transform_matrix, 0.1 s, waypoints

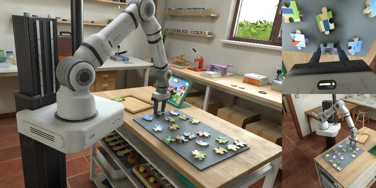R 213 497 36, 0 0 -100, -31 -95 0, 54. Base. Camera 617 -569 507, -42 85 -31, 88 47 8
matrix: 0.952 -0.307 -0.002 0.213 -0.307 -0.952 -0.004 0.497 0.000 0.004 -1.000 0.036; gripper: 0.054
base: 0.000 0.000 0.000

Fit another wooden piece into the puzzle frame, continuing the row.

matrix: 0.999 -0.037 -0.001 0.163 -0.037 -0.999 -0.004 0.516 -0.001 0.004 -1.000 0.065; gripper: 0.044
base: 0.001 0.000 0.000
